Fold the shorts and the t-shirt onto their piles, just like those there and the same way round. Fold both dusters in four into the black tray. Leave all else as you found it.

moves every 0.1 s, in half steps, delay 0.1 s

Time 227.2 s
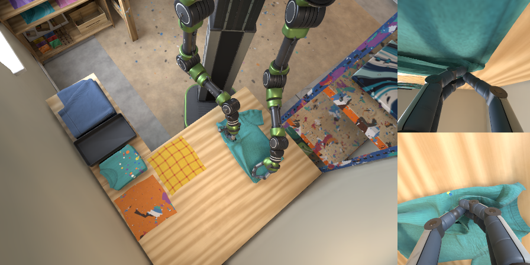C572 R565843353501599488464512593000t500496646i512500645m488508648e502787442 L601844295442571460557500418000t500507645i512496647m488497646e617784416

R488452497497510499500
R483454497495510498500
R476456495495512498500
R469458494493512499500
R466462493493510499500
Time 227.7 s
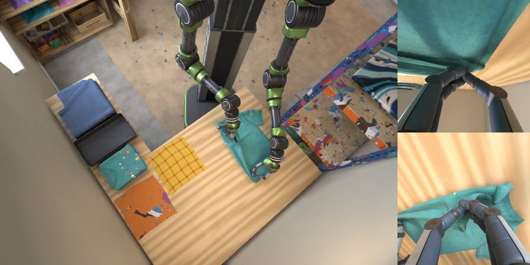C572 R562833352501599484472515595000t500496646i512500645m488508648e501786443 L601844295442571460557500418000t500507645i512496647m488497646e617784416

R464464494493510499500
R463468495495508498500
R467474495495508498500
R474480496
R484488498497504499500
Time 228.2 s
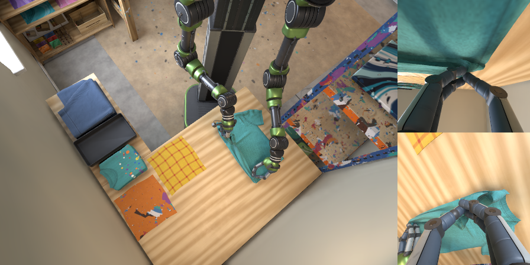C572 R555826350501598480478520596000t500496646i512500645m488508648e499786447 L601844295442571460557500418000t500507645i512496647m488497646e617784416

hold
hold
hold
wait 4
R508500507497500499500
R515496515495500498500
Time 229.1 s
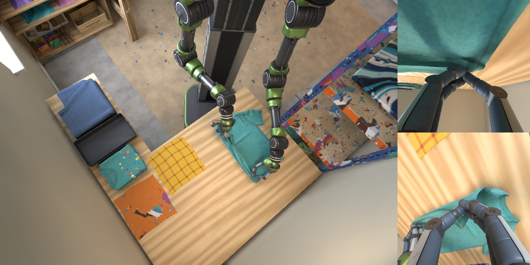C572 R553825350501598479480520596000t500496646i512500645m488508648e498786447 L601844295442571460557500418000t500507645i512496647m488497646e617784416

R527494525490500498500
R534492533487500495500
R542494536484500494500
R546498539484502494500
R546502539484502494500
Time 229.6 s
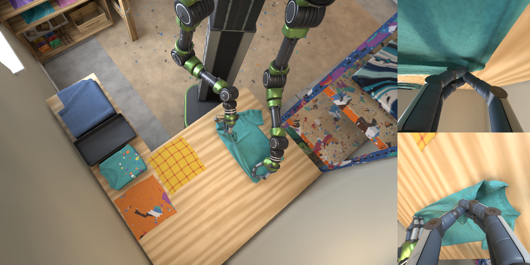C572 R560823355504596472480529594000t500496646i512500645m488508648e495786449 L601844295442571460557500418000t500507645i512496647m488497646e617784416

R546508539483502492500
R543516538483502492500
R541524537485502491500
R537532534487502490500
R535538530487502490500
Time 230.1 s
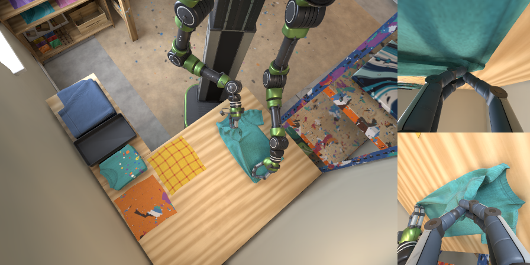C572 R569826362508592461484540590000t500496646i512500645m488508648e490785448 L601844295442571460557500418000t500507645i512496647m488497646e617784416

R534542527487502490500
R531546526486504493500
R528548523486504493500
R524552520488504492500
R521554517488504492500
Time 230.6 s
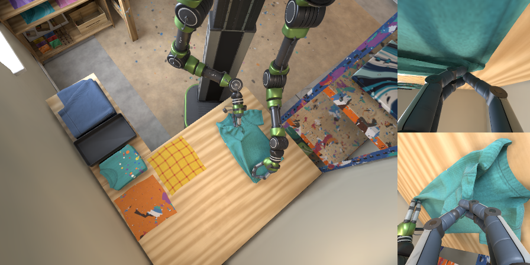C572 R576834367512587451489550586000t500496646i512500645m488508648e490785446 L601844295442571460557500418000t500507645i512496647m488497646e617784416

R519554513489504494500
R516548511490504493500
R510538507492504497500
R504524505
R502512504497500499500
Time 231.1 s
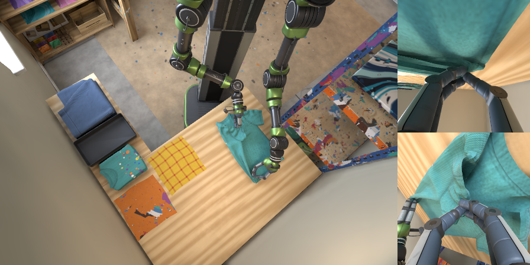C572 R580844369514582445493556582000t500497646i512500645m488508648e492786443 L601844295442571460557500418000t500507645i512496647m488497646e617784416

hold
hold
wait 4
R493496499
R487490495
R477482488503502501500 L501500502
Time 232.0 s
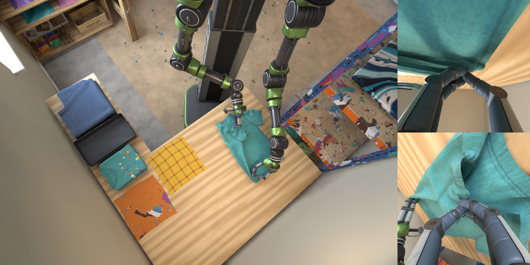C572 R580845369514582444493557582000t500497646i512500645m488508648e492786443 L601844295442571460557500418000t500507645i512496647m488497646e617784416

R469476485 L501498502
R464472483 L502498504500502500500
R464470483503500501500 L502498504
R464470483 L503498503
R463470481503500501500 L503498503
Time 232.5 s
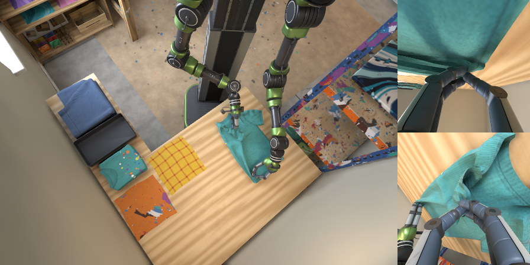C572 R574840366514583446494555583000t500497646i512500645m488508648e488785446 L601844296442571461556500417000t500507645i512496647m488497646e617784416

R461470482503500501500 L503498503
R461470482503500501500 L504498505
R461470482504502500500 L506498504
R464474483505502502500 L509500505
R473484488 L511500506502500499500
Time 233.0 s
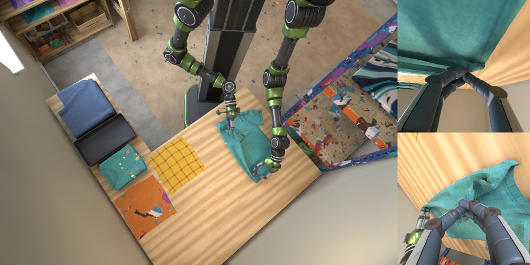C572 R566833362513584448493553585000t500497646i512500645m488508648e485784451 L602843296442571461556500417000t500507645i512496647m488497646e618784416

R488498497 L515502509501500497500
R503516507496500500500 L514502507
R517528514 L512504508501500497500
R526536519493500499500 L509504505
R529538520495500498500 L507506506
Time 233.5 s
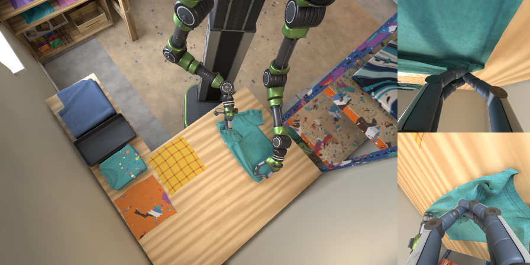C572 R564833361512585448493553585000t500497646i512500645m488508648e484783452 L605843297442572461556500417000t500507645i512496647m488497646e618784417

R530540522495500498500 L504506505
R531540521 L504506505
R531538521497500499500
R531536521497500499500 L503504503
R526532519 L503504503
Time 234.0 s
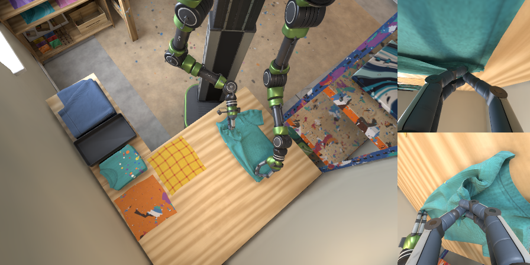C572 R570841365513583446494556583000t500497646i512500645m488508648e487784447 L606844298443572462556500417000t500507645i512496647m488497646e618784417

R520526515
R511516510
hold
hold
hold
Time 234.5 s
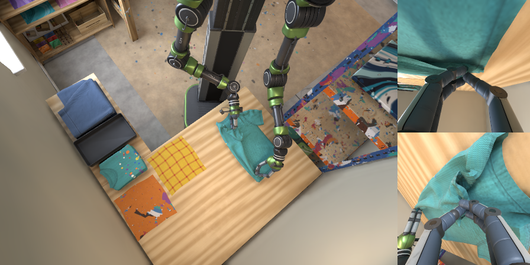C572 R574845368513582445494556583000t500497646i512500645m488508648e489785445 L606845298443572461556500417000t500507645i512496647m488497646e618784417

R503502503 L498500501
R508502503 L495500498
R514504507497498499500 L489502496
R519504509 L484502494
R523504512 L482502493
R523504512 L482500493
